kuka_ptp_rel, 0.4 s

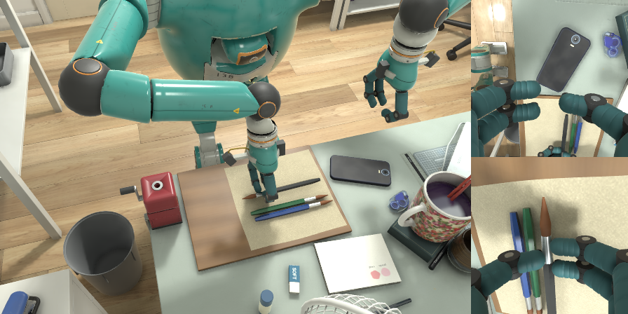R joints 121 50 -88 113 77 -77 -89, 500 -42 36, 25 1 -97, -97 -2 -25, 4, tips 0 -13 129, 12 9 131, -12 9 131. L joints 135 84 -86 119 -69 89 64, 446 220 179, 0 0 -100, 100 2 0, 16, tips 0 17 129, 12 -16 130, -12 -16 130. Torso joints 333. Base. Camera 931 -219 767, -59 15 -79, 25 97 0

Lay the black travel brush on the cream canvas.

R: PTP_REL {A1 -1.94, A2 -0.99, A3 -0.95, A4 -2.27, A5 -2.03, A6 1.52, A7 -1.01}
R: GRIP(0.0)
L: GRIP(15.4)
